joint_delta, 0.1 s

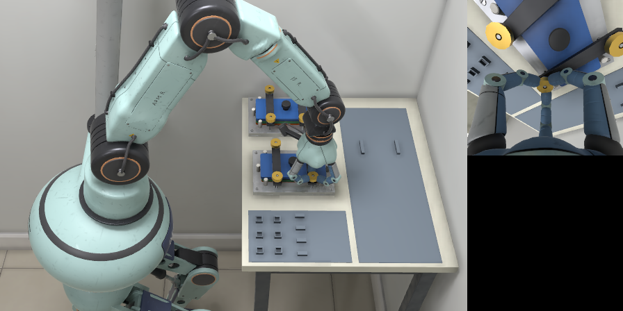R joints -8 15 119 -3 36 -13, 385 58 47, 0 -1 -100, 92 40 0, 18, tips 0 -17 131, 16 5 131, -14 10 131. Torso joints 192. Base. Camera 194 -843 1209, 0 64 -77, 100 -1 -1

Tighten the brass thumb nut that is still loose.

R500498499500502664485t500513491i480494486m515486486 B500500500
